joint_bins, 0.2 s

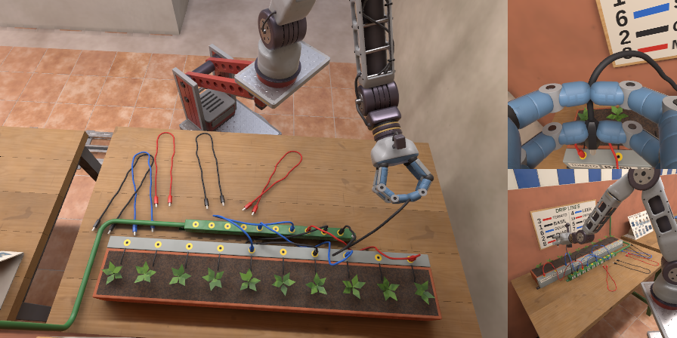R joints 21 21 122 23 -38 93, 879 -295 337, 78 -55 -30, -62 -73 -28, 0, tips 18 -8 131, 18 6 129, -18 10 129, -18 -11 129. Torso joints 450. Base. Camera 810 -716 939, -33 36 -87, 72 69 1

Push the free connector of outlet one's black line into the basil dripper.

120 167 108 148 71 110 0 128 128 128 128 128 128 128 128 128 128 129 127 128 128 128 128
